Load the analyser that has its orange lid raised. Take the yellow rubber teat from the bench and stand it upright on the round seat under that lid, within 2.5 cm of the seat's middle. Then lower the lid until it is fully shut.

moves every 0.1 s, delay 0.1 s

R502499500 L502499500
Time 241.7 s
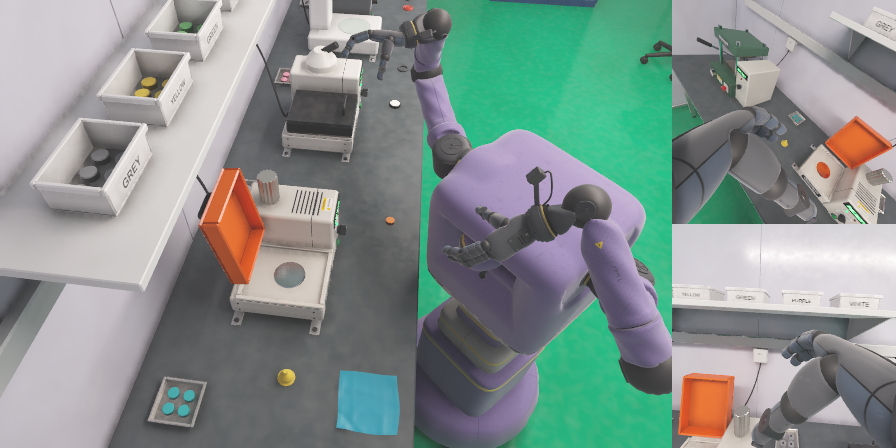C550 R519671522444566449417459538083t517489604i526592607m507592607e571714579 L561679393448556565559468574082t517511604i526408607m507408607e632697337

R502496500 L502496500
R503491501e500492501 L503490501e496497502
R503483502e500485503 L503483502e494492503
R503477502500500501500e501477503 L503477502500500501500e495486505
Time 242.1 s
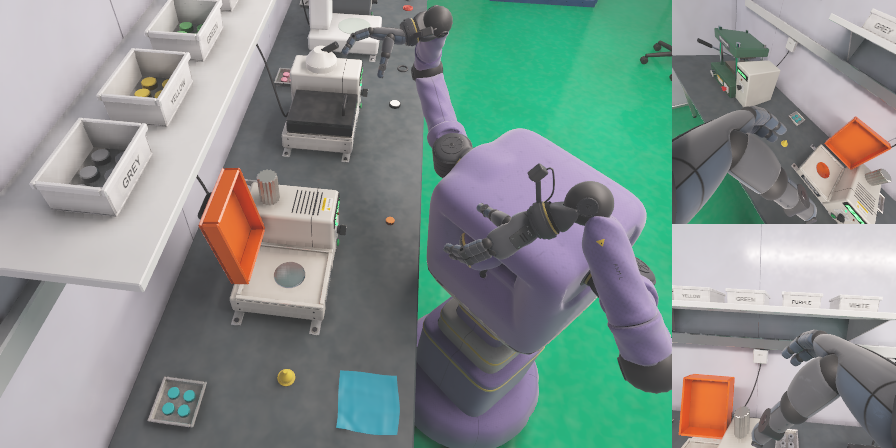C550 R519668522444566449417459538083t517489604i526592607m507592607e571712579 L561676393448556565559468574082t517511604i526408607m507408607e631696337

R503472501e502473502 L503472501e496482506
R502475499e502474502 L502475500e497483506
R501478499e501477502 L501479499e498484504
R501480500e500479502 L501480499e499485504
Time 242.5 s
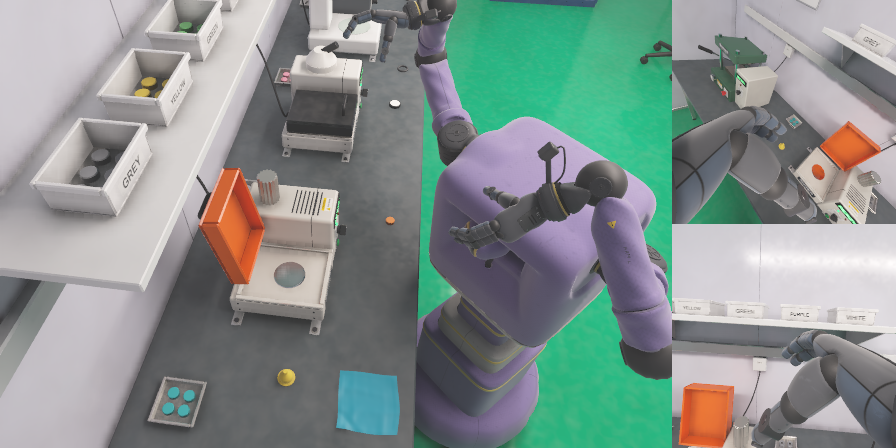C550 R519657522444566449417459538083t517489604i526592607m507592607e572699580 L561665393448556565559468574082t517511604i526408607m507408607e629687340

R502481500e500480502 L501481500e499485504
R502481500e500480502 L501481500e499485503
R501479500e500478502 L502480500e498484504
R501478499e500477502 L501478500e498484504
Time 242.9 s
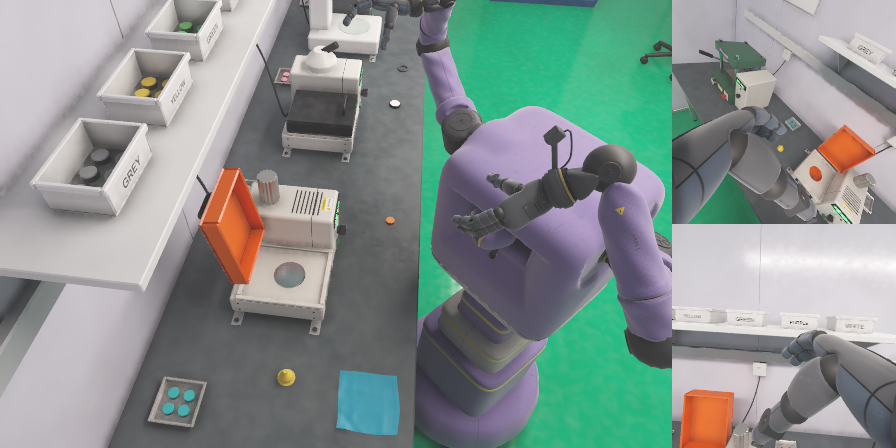C550 R519650522444565449417459538083t517489604i526592607m507592607e572693581 L561658393448556565559468574082t517511604i526408607m507408607e629682341

R501478499e500477502 L501479499e497484504
R501481499500500500500e499479502 L501482499e497486503
R500486499e497484502 L501487499500500500500e497490502
Re496492501 L500494499e496496501
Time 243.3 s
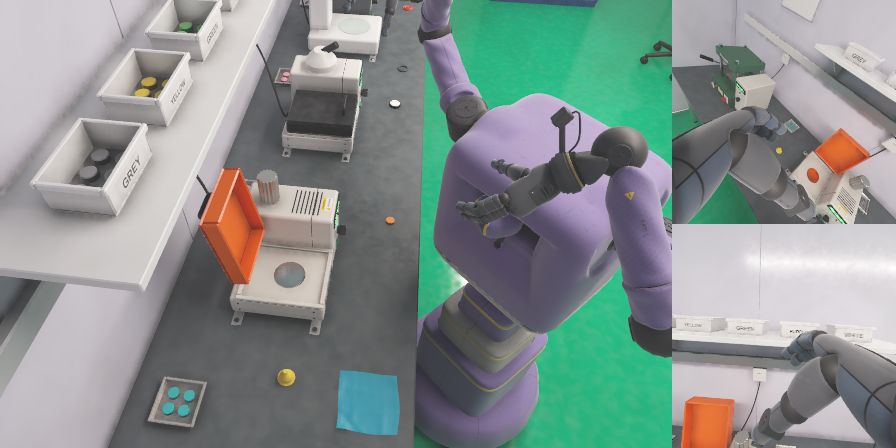C550 R519641522444566449417459538083t517489604i526592607m507592607e572682582 L561649393448556565559468574082t517511604i526408607m507408607e628674343

Le497500501
hold
hold
hold
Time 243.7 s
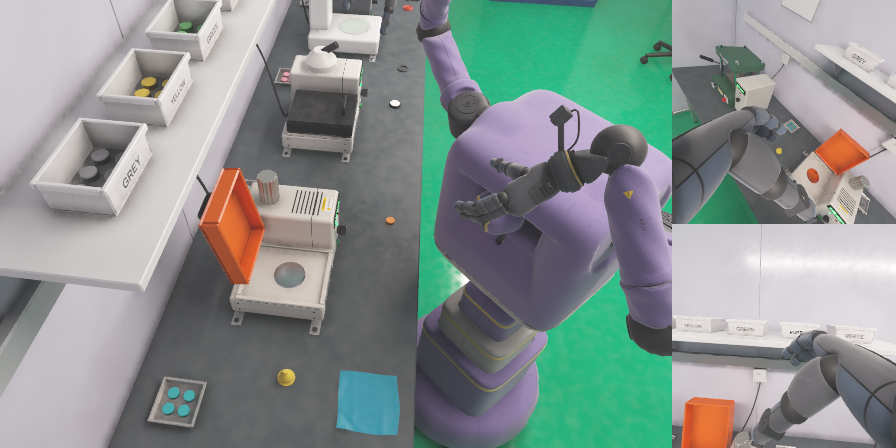C550 R519641522444566449417459538083t517489604i526592607m507592607e571682582 L560649392448556565559468574082t517511604i526408607m507408607e627675343

R495505493504496501500t500504501i500495500m500495500
R487513485508491503500t500511501i500488500m500488500
R480521477511487504500i500488500m500488500
R477526471513485505500t500513500i500488500m500488500
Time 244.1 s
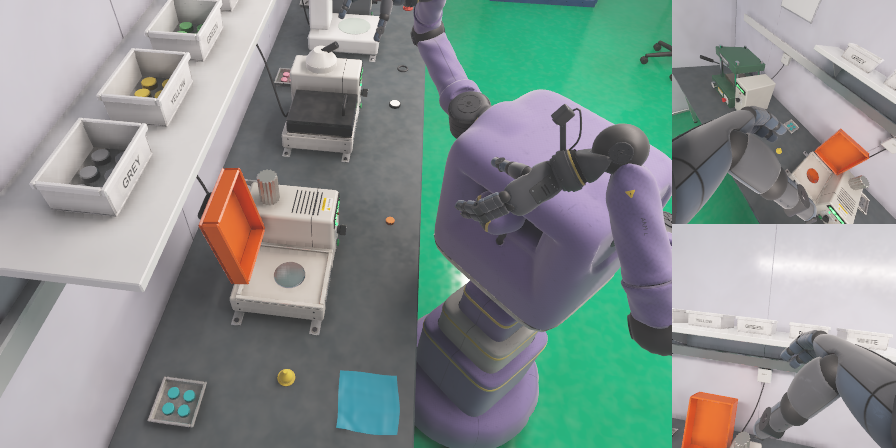C550 R515645518447568450416454528073t517496606i526584607m507584607e567684581 L561649392448556565559468574082t517511604i526408607m507408607e627674343

R477529467514483505500t500512500i500488500m500488500
R479529466515482505500t500513500i500488500m500488500
R480529465515482504500t500506500i500497500m500498500
R481530463514482504500t501518498i500489498m500494499
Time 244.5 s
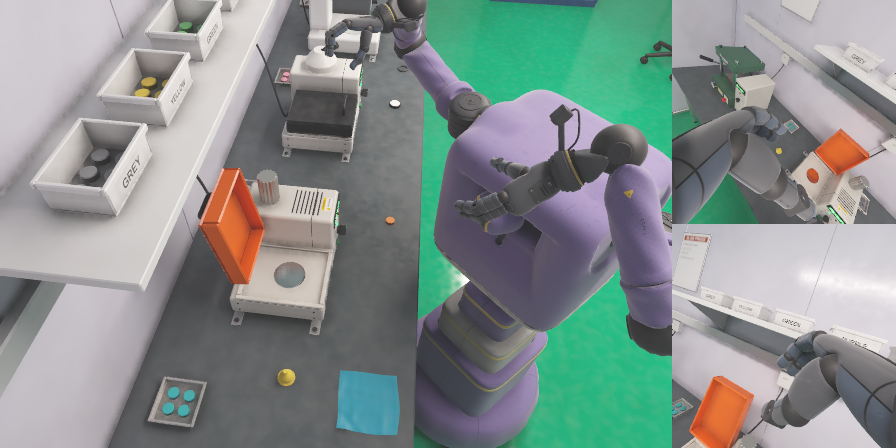C550 R503660502455576454417445490043t517511606i526570607m507570607e554691578 L560649393448556565559468574082t517511604i526408607m507408607e627674343

R482531461513481503500t500504500i500495499m500497499
R484531460513481503500t501518497i500484497m500491499
R485531459513481504500t500494501i500501501m500501501
R486532458513481504500
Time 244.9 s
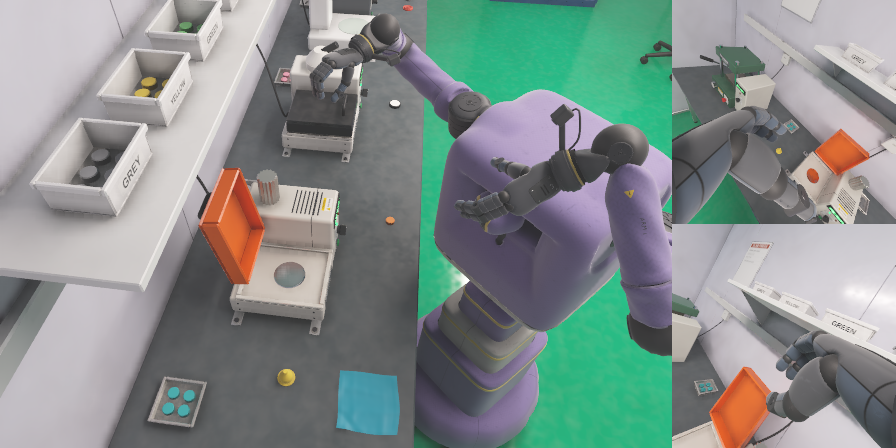C550 R496672487463583458425447461024t517523604i526562605m507562605e547693574 L560649392448556565559468574082t517511604i526408607m507408607e627674343

R487534456513481504500i500505501m500505501
R488535454512481504500
R490536453512482504500
R492536453512483505500
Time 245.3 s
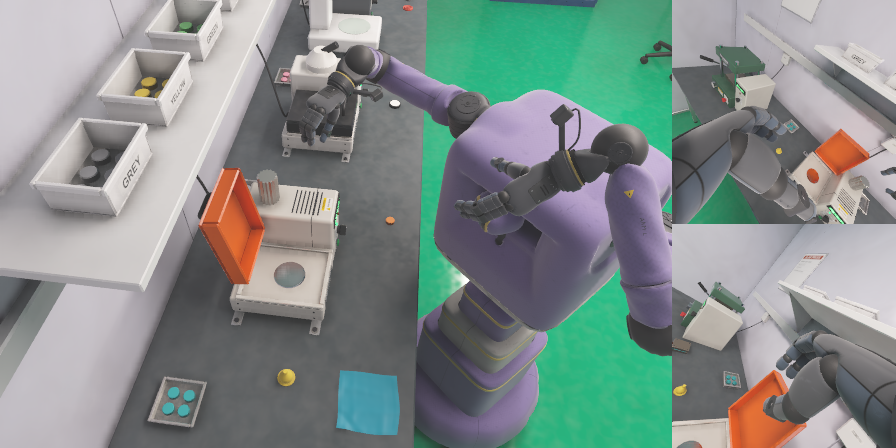C550 R489688467469588465443453432038t517514606i526567607m507567607e532699563 L560649392448556565559468574082t517511604i526408607m507408607e627674343

R493536454511484505500
R494537454510484505500
R495538454509486506500
R496538453508487506500
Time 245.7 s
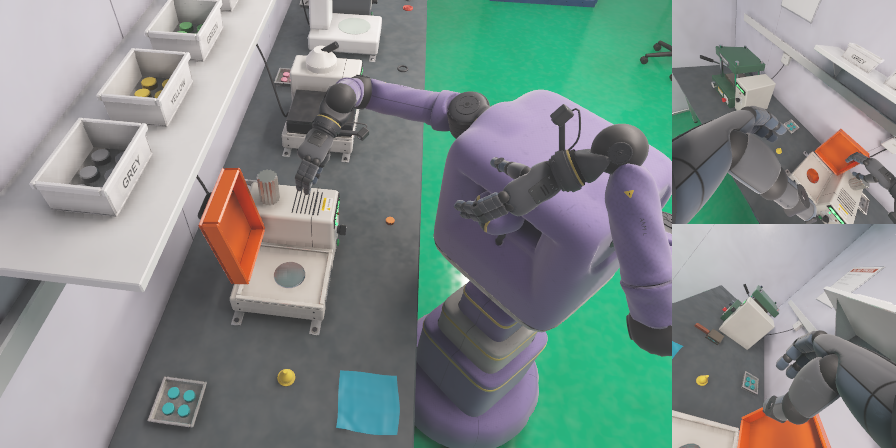C550 R486704447471592473465463414038t517513606i526567607m507567607e519708546 L560649392448556565559468574082t517511604i526408607m507408607e627674343

R497539454508488506500e487516460
R498540455508490506500e490515461
R498540456506492506500
R499541457506493506500
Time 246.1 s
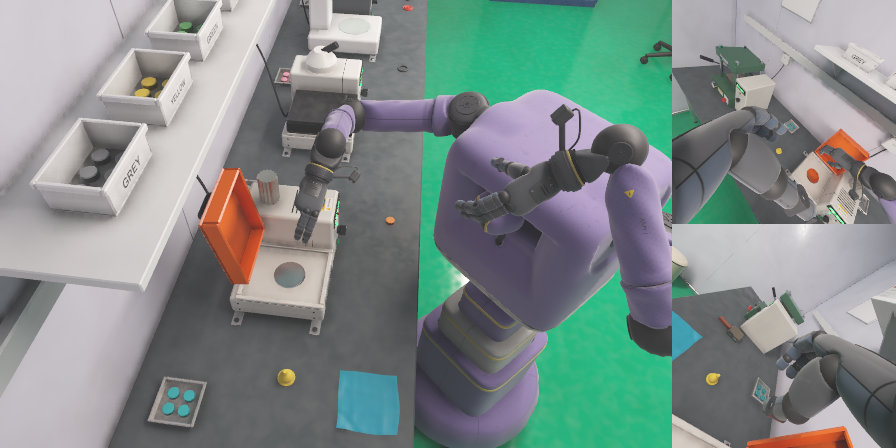C550 R483722427467592479483472406038t517513606i526567607m507567607e513715528 L560649392448556565559468574082t517511604i526408607m507408607e627674343

R499542458505494506500
R500543459504496506500
R500544461502499505500
R501546462501500504500
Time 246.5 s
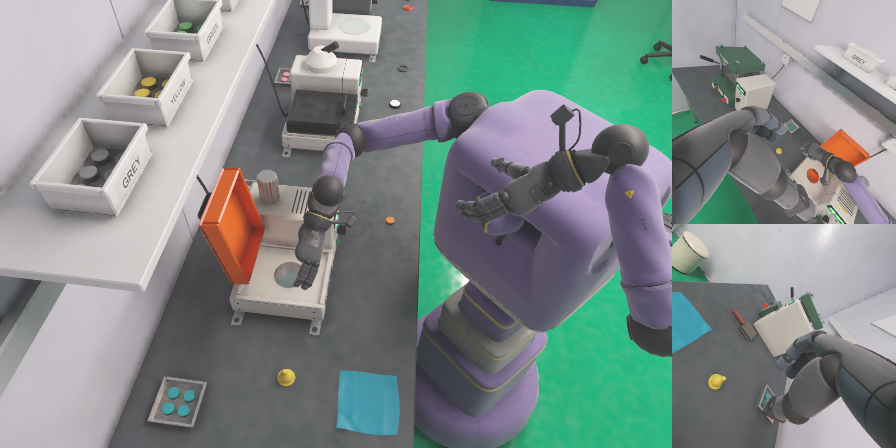C550 R482741409461590483492478403038t517513606i526567607m507567607e513723512 L561649392448556565559468574082t517511604i526408607m507408607e627674343

R501546466500501504500
R500545470499502503500
R499544474499503502500
R500545477499502502500
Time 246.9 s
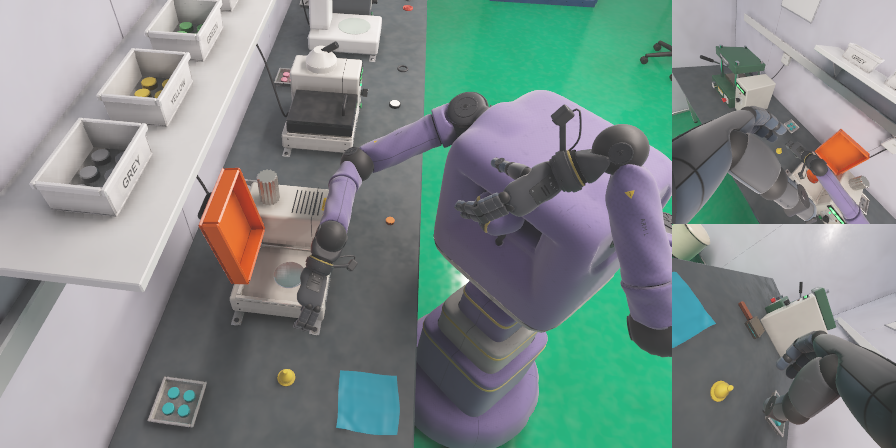C550 R481761395456589484492478403038t517513606i526567607m507567607e517733498 L561649392448556565559468574082t517511604i526408607m507408607e627674343

R500545481
R499542485499501501500e513512478
R499533491
R499522495
